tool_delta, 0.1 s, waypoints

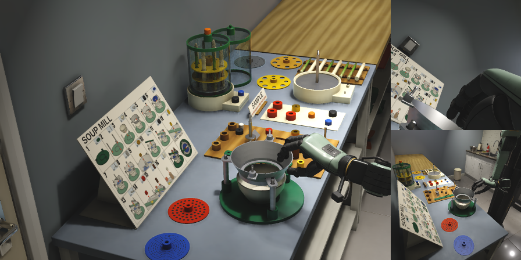R 198 896 1381, -56 63 53, -42 -77 47, 22, tips 20 35 149, 31 76 150, 8 76 150, -14 49 79. Base. Camera 1059, -3 49 87, 100 6 0

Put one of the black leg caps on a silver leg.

R502533473500500500501t500500500i500501500m500501500r500500501 B500500500
